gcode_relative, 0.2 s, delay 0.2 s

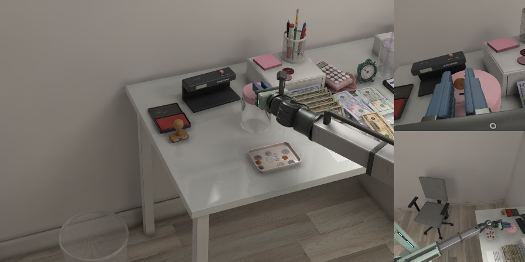R 505 942 176, 72 67 -18, 69 -73 0, 18. Camera -1183 415 1353, 72 32 -61, 41 -91 1

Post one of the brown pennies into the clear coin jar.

G91 G1 X0.6 Y0.1 Z0.6 A0.0 B0.0 C0.0 S15.2
